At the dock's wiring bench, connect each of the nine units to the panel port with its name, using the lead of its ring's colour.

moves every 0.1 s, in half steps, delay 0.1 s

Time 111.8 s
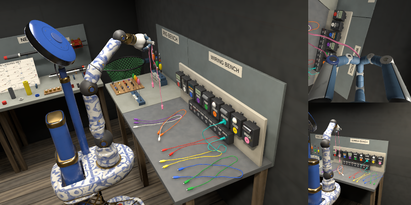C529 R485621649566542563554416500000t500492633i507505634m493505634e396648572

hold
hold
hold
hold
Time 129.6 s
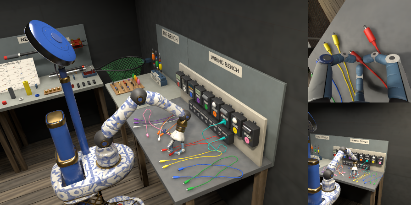C529 R502776573461585464561553559019t500482632i515509632m485509632e461675584

hold
hold
hold
Ri498499500m502499500
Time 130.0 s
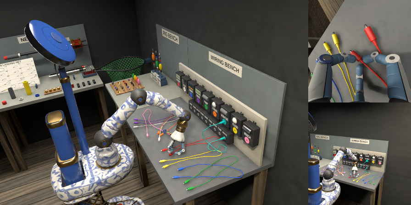C529 R502776573461585464561553558019t500482632i515508632m485508632e461675584

Ri496498500m504498500
hold
Ri496498500m504498500
Ri496498500m504498500
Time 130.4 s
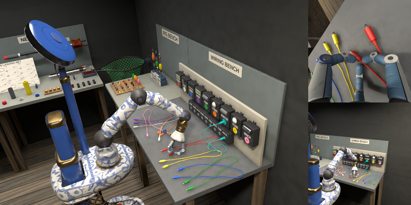C529 R502776573461585464561553558015t500482632i512507632m488507632e461675584

Ri500501500m504498500
Rt500500501i501501500m504498501
Rm504498501
Rm504498500
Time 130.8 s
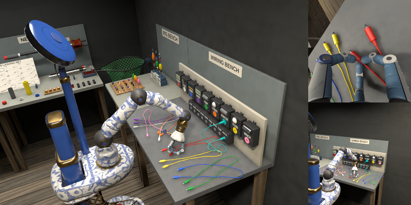C529 R502776573461585464561553558012t500482632i512507633m492504633e461675584

Rt500502499i497498498m503498497
Rt500504498i495497496m505498495
Ri495497497m504498496
Ri495498497
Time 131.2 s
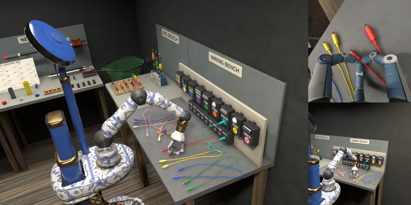C529 R502776573461585464561553558010t500483631i512506632m493504632e461676584

Rm504498497
hold
Rt500501501
R500496500t500500502i498500499m502500498
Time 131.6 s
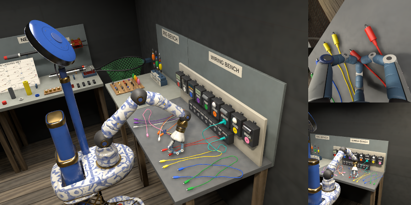C529 R502776573461585464561553558008t500485630i511506632m493503632e461676584

R500492500t500498502i502502500m496503499
Rt500497502i504503501m492505500
Ri505503501m492506501
Rm494504501
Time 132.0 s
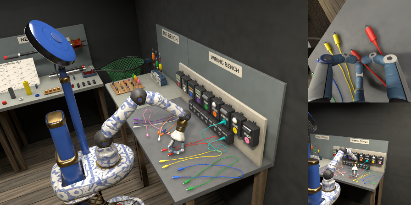C529 R502775573461585464561553559014t500483632i513507632m488506632e461675584

hold
R498500500
R498500502
R498504502
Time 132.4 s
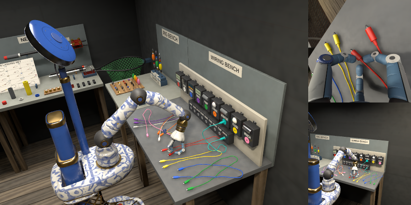C529 R501776573461585464561553558020t500482632i516509633m484509632e461675584

R498508502
R500506500
Ri500501500
hold
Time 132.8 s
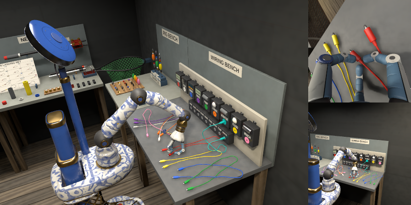C529 R501776574461585464561553558020t500482632i516508632m484508632e461675584

Rt500500501m500501501
hold
Ri498500501m502500501
Ri496498500m504498500
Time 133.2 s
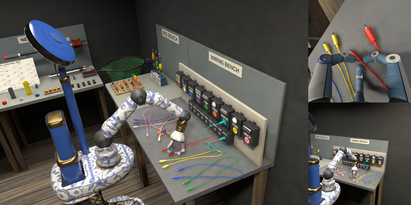C529 R501776574461585464561553559020t500482632i516509632m484508632e461675584

hold
Ri495498500m505498500
Ri496498500m504498500
Ri496498500m504498500
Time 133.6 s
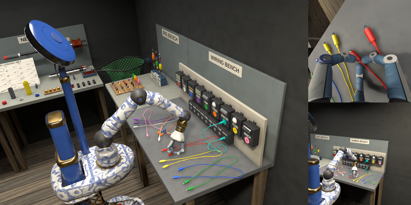C529 R501776574461585464561553558013t500482632i511506633m489506633e461675584

Ri496497500m504498500
Ri499500500m504498500
Rt500503498i496498497m504498497
Rt500505498i494497496m505497496
hold
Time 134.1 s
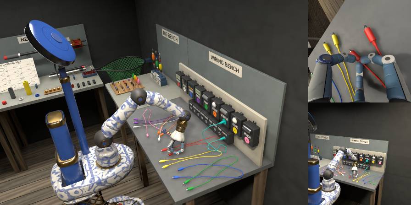C529 R501776574461585464561553558009t500482632i509505633m492504633e461675584

hold
R500490500
R500472502502498498500
R503446512508486498500t500502500i494497496m506498496
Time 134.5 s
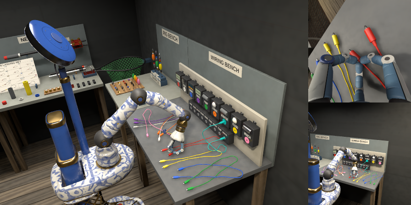C529 R501775574461585464561553559006t500486631i509504633m491503633e459674584

R509430526516472499500i493497496m507498496
R516430549524454499500t500503499i492497495m508497495
R523442567530440499500t500503499i491496494m509497494
R526456579532430498500t500503499i490496493m510496493
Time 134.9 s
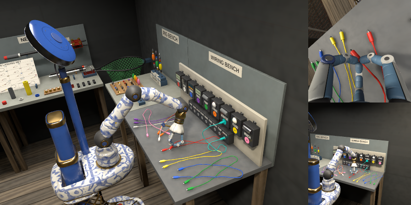C529 R504763579469589466548545575005t500487630i509504633m491503633e453668583

R526470581530426493500t500503499i489496493m511497493
R524480581526422491500i488496492m512496492
R524486579521420489500t500503499
R524490577517420489500t500503499i487495491m513496491
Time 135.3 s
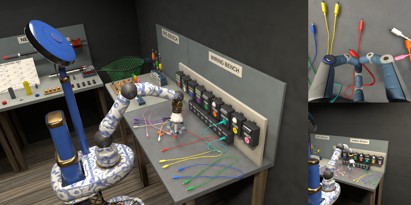C529 R511755599492597476493523597002t500490629i508502633m491501633e447663582

R522492575513420487500t500504498i486495490m514496490
R522496577509418482500t500505498i485495489m515495489
R524498577505418480500i484494488m516495488
R524498577501418480500t500506497m517494488
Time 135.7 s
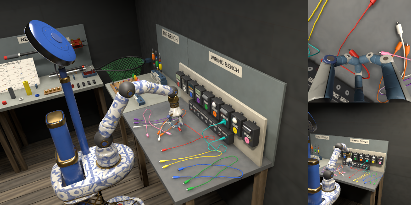C529 R516754616514598486441520578002t500491629i508502633m491501633e445662583

R524502575497420478500i483493487m517494487
R526504577491420476500t500507496i482493486m518493486
R528508579487424473500t500508495i481492484m519493484
R530512582483426471500
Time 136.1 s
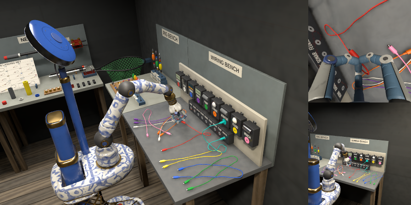C529 R523754633535594496411534531001t500491630i508502634m492501634e446663587

R534518584479428469500i480492483m520492483
R540528582477432469500t500509494i479491482m521491482
R544538574477440471500
R547544558483458477500
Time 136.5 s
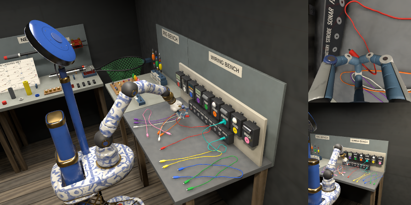C529 R531759651553585505418553478001t500491630i508501634m492501634e450670595

R546542540489474485500
R537530524496488492500
R526520509
R514510503
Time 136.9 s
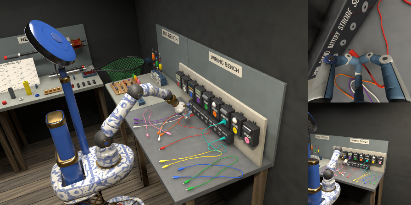C529 R540766660559580509428557460001t500491630i508501634m492501634e456677601

hold
hold
hold
hold
hold
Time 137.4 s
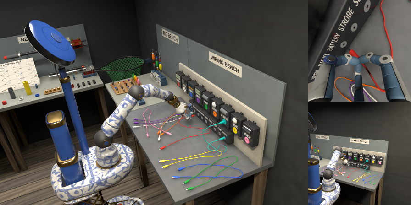C529 R541767660560580509428558461001t500491630i508501634m492501634e456677601

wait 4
R504500500
R510500502
R512500505
R510500504
R510500504
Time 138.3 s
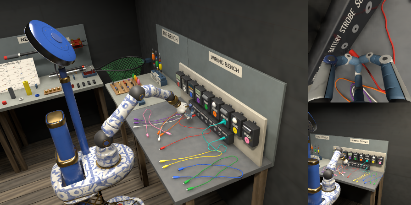C529 R542767660560580509428558461001t500491630i508501634m492501634e457679601

R510500504
R510498504
R510498504
R510500502
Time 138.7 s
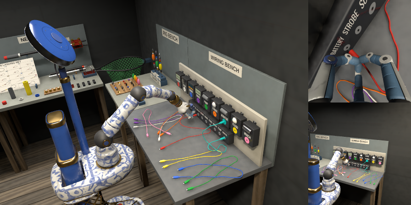C529 R545767661560580509428558461001t500491630i508501634m492501634e458680602

R510500502
R508500502
R508500504
R510498504
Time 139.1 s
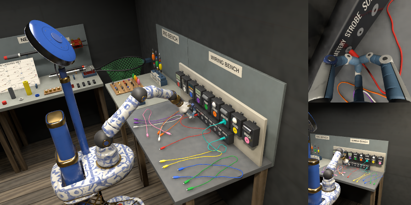C529 R546767662559580509428558461001t500492630i508501634m492501634e460682602

R512498505t500509494
R512500505
R514500505m522491481
R516500505500500498500i479490481
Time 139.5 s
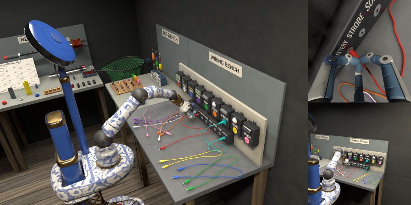C529 R548767663559580509428558461000t500493630i508503634m492502634e461684603

R518500505m522490481
R516502507i479489481
R516500507t500508494
R520500509
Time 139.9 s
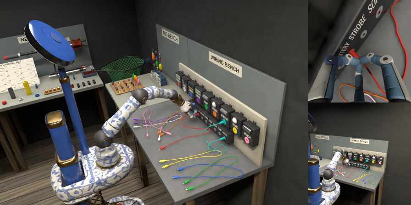C529 R549767663560580509428558461000t500493630i508504634m492503634e461685603

R522502509
R504504502500500500500
R502502500
hold
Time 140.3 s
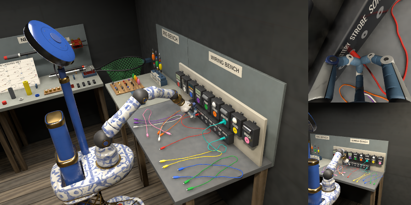C529 R549767663560580509428558461000t500494630i508504634m492503634e461684603

hold
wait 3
R502500500
R498500498
R494500498
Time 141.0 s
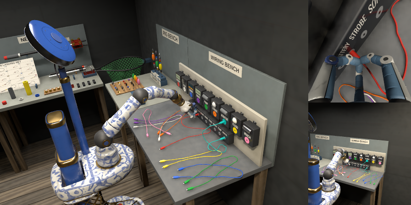C529 R549767663560580509428558461000t500494630i508504634m492503634e461684603

R492500498
R492500498t500508495i480491483m520491483
Rt500509494i479491482m521491482
Rt500510493i478491481m522491481
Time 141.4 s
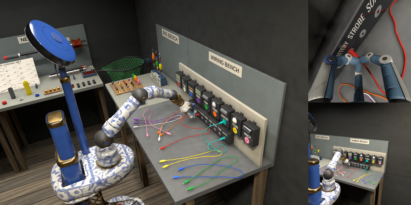C529 R548767663560580509428558461000t500492631i508501635m492501635e460683603

Rm523491480
hold
hold
Rt500511492i478490480
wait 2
Ri478491480m522491480
Rt500506495i485494486m516494486
Rt500497499i497502494m503502494
Rt500491501i507507497m494507497
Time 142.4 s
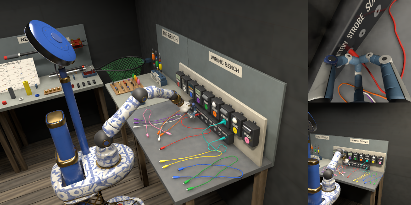C529 R548767663560580509428558461001t500492631i508501635m492500635e460683603

Rt500491502i508508498m492508498
Ri509508500m491509500
Ri505504501m495505501
Ri502501501m499502501
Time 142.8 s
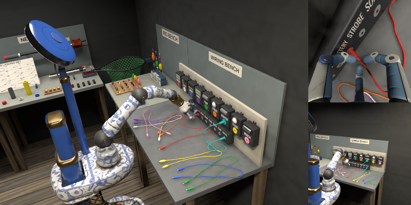C529 R547767663560580509428558461020t500483632i516510632m484509632e460683603

hold
Rt500499500m501499500
hold
Ri499500500
R498498498
R490490498
R480478495502502500500
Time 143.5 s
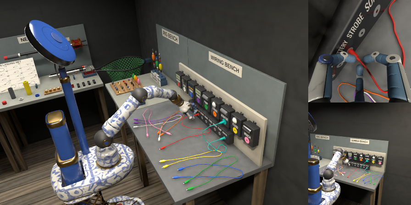C529 R547766662560580509428558461020t500482632i516509633m484509633e459682602

R461468482506508504500
R444462467511520511500
R436466449519540521500
R437478437527558531500
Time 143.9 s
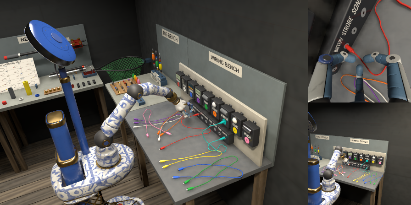C529 R538760657557582508422556473020t500482632i515509633m484509633e454675599

R445488433528568533500
R451492436524574533500
R455496438520576533500
R457498438518580533500
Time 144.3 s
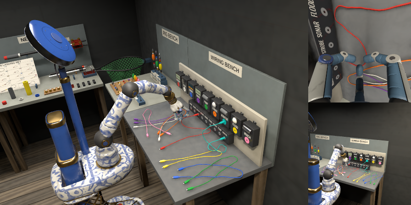C529 R524758641536593500412534533020t500482632i515509633m484509633e448666590

R461498438515580531500
R461498440509582530500
R463500440505584528500
R463500442501586526500
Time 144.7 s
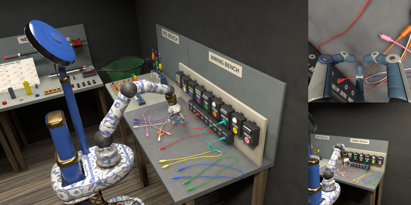C529 R516757630517598493437516576020t500482632i515509633m484509633e447665587

R463500440495584524500
R463500442489584521500
R461502442485584521500
R461502440481584519500
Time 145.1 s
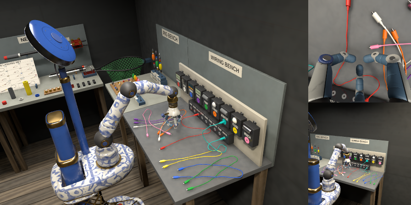C529 R507757617495599486491514599020t500482632i515509633m484509633e447664586

R461504438477582517500
R459506436473580517500
R459510432467578514500
R459514432465574512500
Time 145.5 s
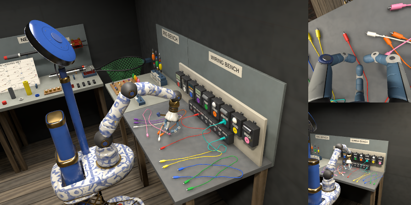C529 R497759601470593478551536578020t500482632i515509633m484509633e449665586

R463526442465564510500
R468538452470550509500
R483540473480530505500
R494532490492512502500
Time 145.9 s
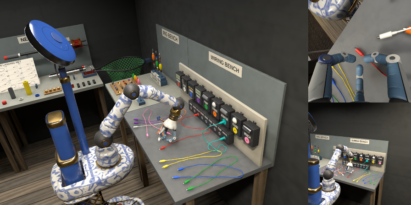C529 R490766591455585473572552545020t500482632i515509633m484509633e452668587

R500518498498504500500
hold
R500500500
hold
R498500500
R496506496
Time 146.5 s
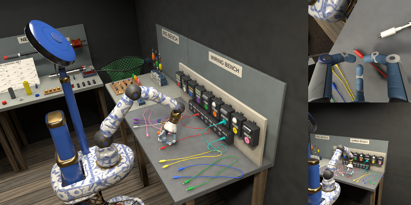C529 R490768591455585473573553543020t500482632i515509633m484509633e453669588

R496514494
R496524494500498500500
R496530496
R496528498
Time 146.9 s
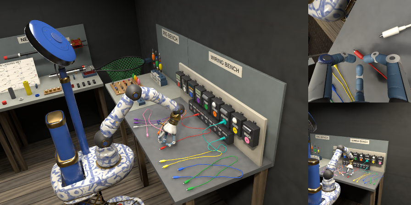C529 R489772590455585473573553544020t500482632i515509633m484509633e455671588

R498524500
R500516500
R500510500
hold
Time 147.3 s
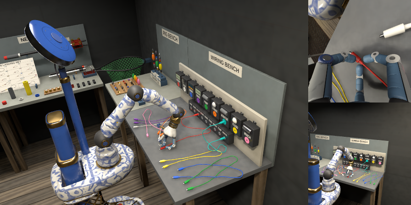C529 R489776590455585473573553544020t500482632i515509632m484509632e456672588

hold
Ri498499500m502499500
Ri496498500m504498500
hold
Ri496498500m504498500
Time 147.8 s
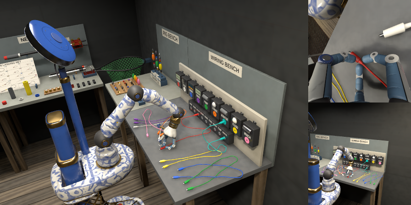C529 R489776590455585473573552544016t500481632i513507632m487507632e456672588

Ri496498500m504498500
R500502500i496498500m504498500
Ri496498500m500501500
Ri496498500
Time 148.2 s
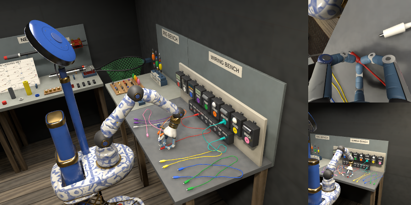C529 R489776590455585473573553544011t500481632i509505633m490505633e456672588

Ri499500500m501500500
Rt500504499i496498497m506497497
hold
Rm506497497
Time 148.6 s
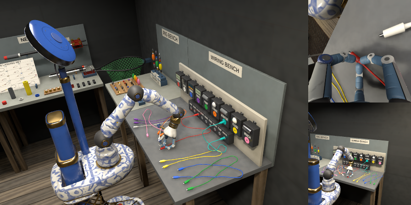C529 R489776590455585473573553544010t500482632i508505633m490505633e456672588

hold
hold
Rt500502500i495498497
R500496500
R500484500
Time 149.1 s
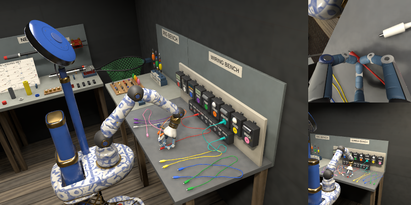C529 R489776590455585473573553544007t500485630i508504633m491504633e456672588

R502462508504496500500i494498496m506498496
R505438524510490498500t500502500i493497496m507497496
R506430548520480497500i492497495m508497495
R506432574532468498500t500503499
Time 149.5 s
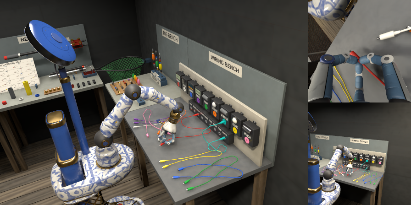C529 R490765596458588476570548554006t500487630i508503633m491503633e451667587

R508442590538460496500t500503499i490496494m510496494
R505454598542454492500t500504498i490496493m511496493
R503462602543450488500i489496492m512496492
R501470602543448486500t500503499i488496492m513496492
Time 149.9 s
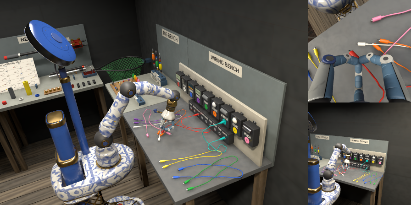C529 R491755616469595491548524585003t500490629i508501633m491502633e445663586

R503474602543448484500t500503499i487496491m513496491
R503478598541446480500t500504499i486495490m514495490
R501480598541444476500t500504498i485495489m515495489
R501482598539442472500t500505498i484494489
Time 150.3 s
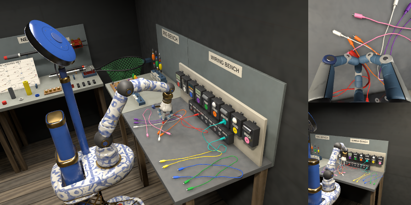C529 R492750639482598510511492599002t500490629i508501633m491501633e442661586

R503484596538442470500t500505497i483494488m516494488
R503484596534442466500t500506497i483494487m517494487
R503484596532444462500t500507496i482493485m518493486
R503486596530446459500i481493485m519493485
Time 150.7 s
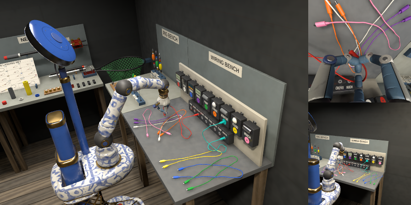C529 R493746660497595530464471589001t500491630i508501634m491501633e441660586

R505488596528446457500t500508495i480492484m520493484
R505488596526448455500i480492483m520492483
R505488598522448451500t500509494i479491482m521492482
R505488600521450449500
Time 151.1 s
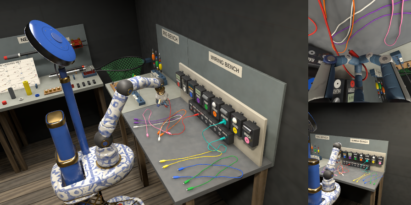C529 R495743682512587548424476561001t500491630i508501634m492501634e443662589

R507488602519454449500
R509488605517458447500
R511490607515460447500
R515490609513464447500
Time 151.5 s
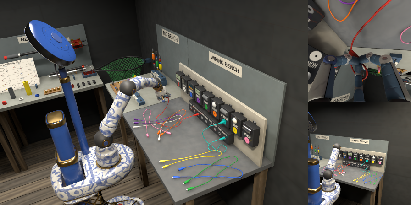C529 R497740705523574563405505530001t500491630i508501634m492501634e446667597

R525490607511468446500
R531490604510472450500
R542492586508478460500
R551496565505486474500
